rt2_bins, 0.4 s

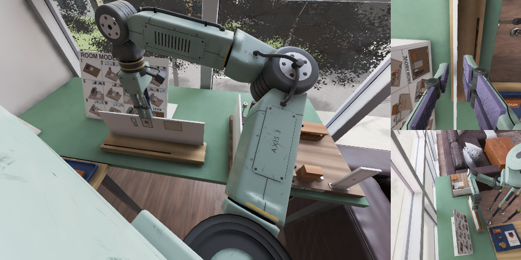R 449 396 187, 0 0 -100, -91 -42 0, 22. Base. Head 34 48. Camera 221 44 515, 55 37 -74, 56 -83 0

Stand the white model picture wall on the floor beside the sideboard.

0 128 128 110 128 128 128 208 128 128 128 128 128
